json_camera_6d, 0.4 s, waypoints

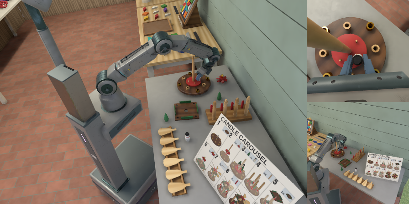R 308 -169 1542, -22 50 84, 60 -61 52, 26. Base. Camera 1027, -14 -73 -67
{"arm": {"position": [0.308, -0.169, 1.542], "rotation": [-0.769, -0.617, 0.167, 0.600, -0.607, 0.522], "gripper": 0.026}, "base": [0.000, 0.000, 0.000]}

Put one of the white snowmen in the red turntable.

{"arm": {"position": [0.309, -0.169, 1.543], "rotation": [-0.769, -0.617, 0.168, 0.600, -0.606, 0.522], "gripper": 0.042}, "base": [0.000, 0.000, 0.000]}
